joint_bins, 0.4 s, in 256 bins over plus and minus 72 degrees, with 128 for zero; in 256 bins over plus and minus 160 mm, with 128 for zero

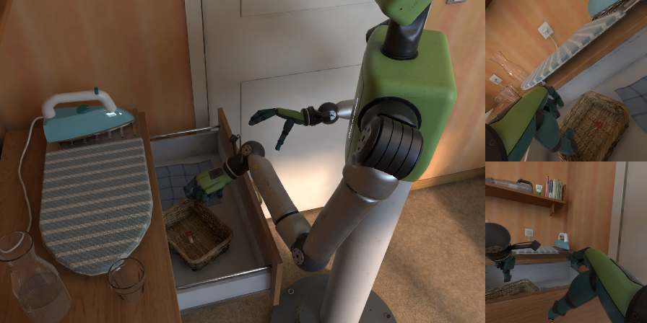R joints -39 29 -6 128 45 0 8, 365 -165 268, 56 60 -58, 79 -16 60, 96, tips 15 -12 123, 21 106 124, 4 106 125, -13 107 122, -28 104 102. L joints 16 9 -48 101 -33 -93 75, 506 87 186, 23 14 -96, -81 -52 -27, 31, tips 16 -16 107, 16 -79 108, 6 -44 74, -10 -40 66, -21 -39 60. Camera 171 916 1175, 18 -71 -68, -97 -25 0

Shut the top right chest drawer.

129 129 112 114 109 149 111 255 128 128 128 128 128 128 128 128 128 128 128 128 128 128 128 127 129 120 140 114 118 125 102 128 132 133 128 125 134 128 128 128 128 128 128 128 128 128
